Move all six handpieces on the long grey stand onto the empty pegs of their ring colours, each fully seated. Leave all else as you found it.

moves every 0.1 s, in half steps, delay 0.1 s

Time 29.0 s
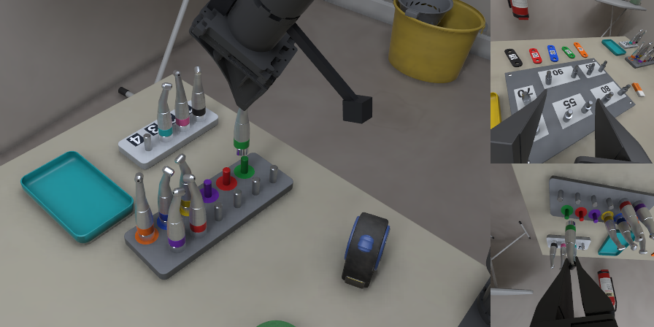C545 R502599378458584533461516409011 L421603245483546587597491524075

hold
hold
hold
R496502501501500502500
R498500499503500503500
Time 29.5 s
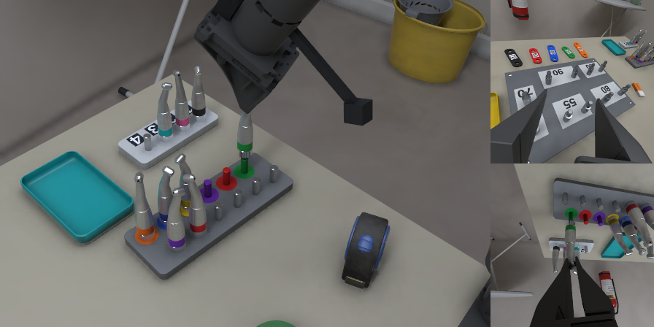C545 R503601379459585533461516409011 L421603245483546587597491524075

R501502498
R500502500
R496504501
R496504501
R498506501
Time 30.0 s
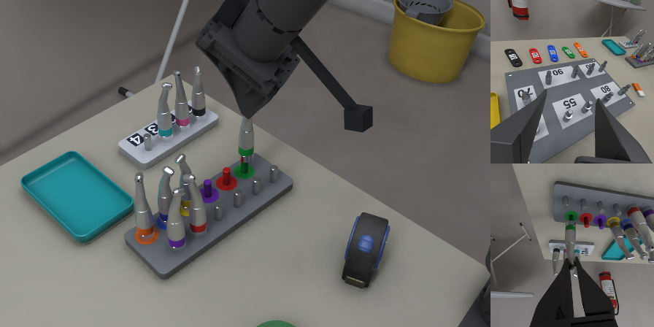C545 R503603379458585533461516410011 L421603245483546587597491524075

R499508502
R498512501
R498512501
R499510504502502501500
R498510501
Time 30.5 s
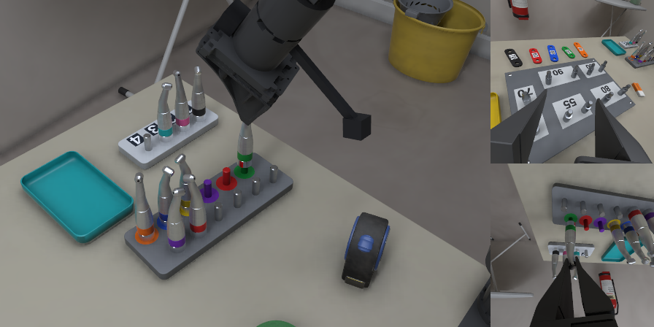C545 R503606379458584533460516410011 L421603245483546587597491524075

R499512504
R499514504
R498514501
R499514504501500498500
R499512504
